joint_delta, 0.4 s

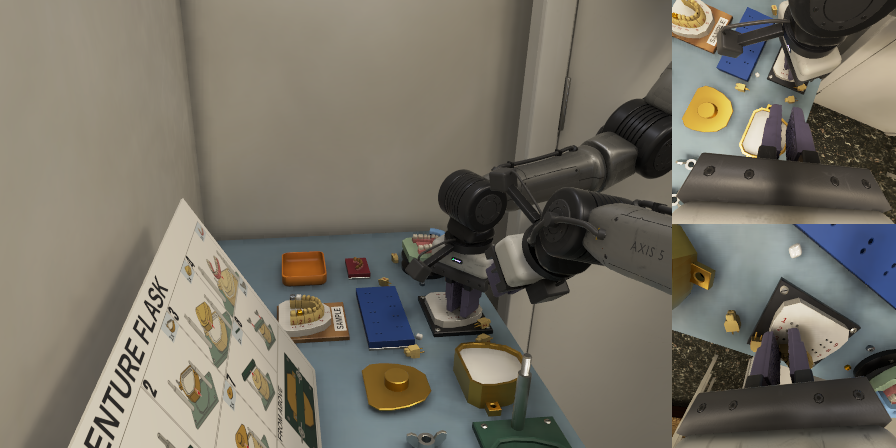R joints 21 1 -41 70 12 -88 -22, 459 -40 39, 0 -5 -100, 86 -51 2, 14. L joints 34 42 -79 109 28 -34 19, 413 75 147, 39 -60 -70, -85 -53 -1, 10. Torso joints 498. Base. Camera 474 751 501, 21 -90 -39, -97 -22 -1

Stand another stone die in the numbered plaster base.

R500500500501500501500515 L500500500500500500500501
